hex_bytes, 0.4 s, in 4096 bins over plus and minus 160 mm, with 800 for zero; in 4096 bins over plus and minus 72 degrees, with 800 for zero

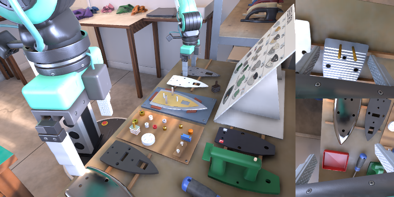R -110 213 215, 0 100 0, 17 0 99, 110. L 147 433 810, -1 100 0, 52 0 85, 91. Base. Camera 1254, -6 58 81, 99 11 0

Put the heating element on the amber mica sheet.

8008008008008008000007F98008077FA802801511800800800
